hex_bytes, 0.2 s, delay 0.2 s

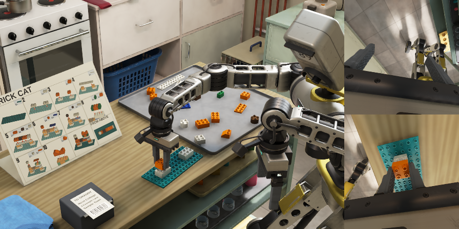R -35 1023 1366, 0 100 0, -78 0 62, 30. L 230 798 962, 0 100 0, -9 0 100, 110. Base. Camera 1081, 0 52 85, 100 0 0

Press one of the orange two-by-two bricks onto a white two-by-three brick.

8157FF868800800800FFF800800800800800800000800800800
